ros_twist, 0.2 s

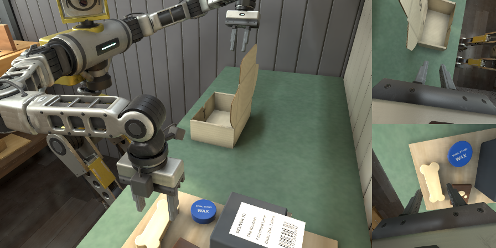R 522 -418 68, 0 0 -100, 100 7 0, 61. L 502 218 211, 0 -42 -91, -100 0 0, 29. Base. Camera 751 -729 492, -38 77 -52, 91 42 -4

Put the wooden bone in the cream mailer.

right_twist: {linear: {x: -0.001, y: 0.001, z: -0.113}, angular: {x: -0.05, y: -0.02, z: -0.04}}
right_gripper: {position: 0.061}
left_twist: {linear: {x: 0.000, y: 0.000, z: 0.000}, angular: {x: 0.00, y: 0.00, z: 0.00}}
left_gripper: {position: 0.029}
cmd_vel: {linear: {x: 0.000, y: 0.000}, angular: {z: 0.00}}
